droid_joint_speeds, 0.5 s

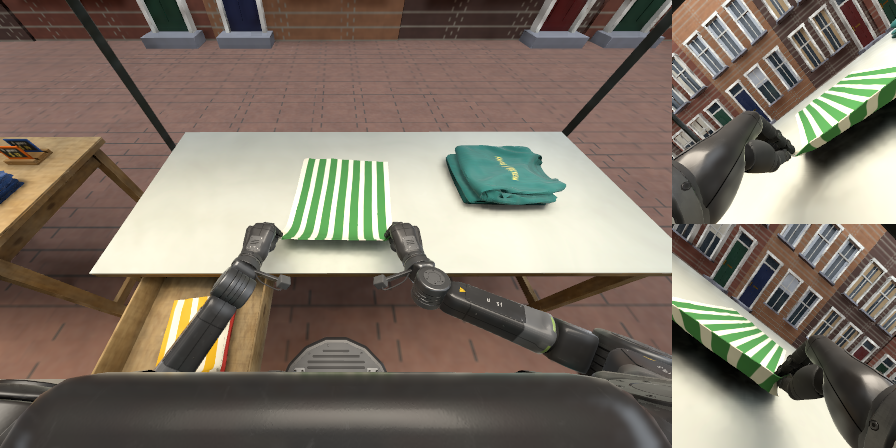R joints 17 49 -62 119 -38 -53 87, 433 -161 875, 58 8 -81, 80 11 59, 0, tips 12 43 124, 22 48 125, 3 52 126, -12 47 122, -28 49 109. L joints -12 25 -19 119 -19 -32 40, 432 178 875, 58 -8 -81, -80 11 -59, 0, tips 14 -48 123, 23 -51 126, 4 -48 126, -13 -47 122, -27 -49 110. Torso joints 364. Base. Head 0 54. Camera 65 0 1446, 58 0 -81, 0 -100 0

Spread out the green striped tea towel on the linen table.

[-0.16, -0.02, -0.01, -0.06, -0.23, 0.03, 0.14, 1.00, 0.000, 0.000, 0.000, 0.000, 0.000, 0.000, 0.000, 0.000, 0.000, 0.000, 0.000, 0.000, 0.000, 0.000, 0.000, -0.18, -0.09, 0.07, -0.07, -0.15, 0.20, 0.03, 1.00, 0.000, 0.000, 0.000, 0.000, 0.000, 0.000, 0.000, 0.000, 0.000, 0.000, 0.000, 0.000, 0.000, 0.000, 0.000, 0.000, 0.000, 0.000, 0.000, 0.00, 0.00]
